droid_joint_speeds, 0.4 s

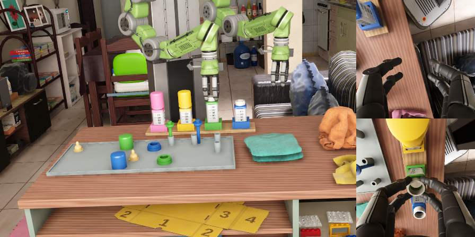R joints -24 -31 72 71 123 144 0, 416 -40 140, 0 0 -100, -85 53 0, 16, tips 19 -15 146, 18 17 146, -18 16 146, -18 -14 146. L joints 8 -40 98 47 52 -138 2, 436 261 160, -7 -1 -100, -74 67 5, 57, tips 18 36 146, 18 -37 146, -18 -37 147, -18 37 147. Torso joints 757. Base. Camera 1964 -745 594, -90 32 -30, 36 93 -8

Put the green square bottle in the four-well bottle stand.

[0.00, 0.02, -0.09, 0.03, 0.05, -0.07, 0.06, 1.00, 0.000, 0.000, 0.000, 0.000, 0.000, 0.000, 0.000, 0.000, 0.000, 0.000, 0.000, 0.000, 0.00, 0.00, 0.00, 0.00, 0.00, 0.00, 0.00, 0.55, 0.000, 0.000, 0.000, 0.000, 0.000, 0.000, 0.000, 0.000, 0.000, 0.000, 0.000, 0.000, 0.000, 0.000, 0.000, 0.000]
